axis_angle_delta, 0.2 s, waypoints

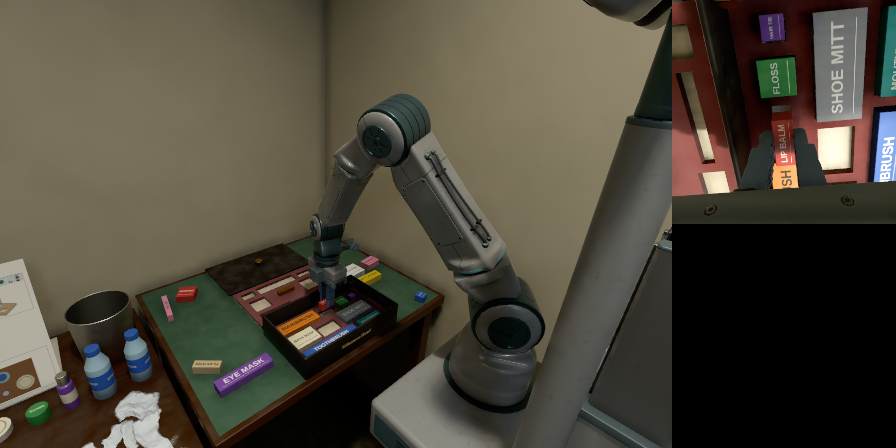R 482 72 54, 0 0 -100, -100 0 0, 17. Base. Camera -130 566 638, 69 -59 -41, -64 -77 2

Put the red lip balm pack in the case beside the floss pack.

position: 0.1 0.0 -1.2; gripper: 1.0
base: 0.0 0.0 0.0
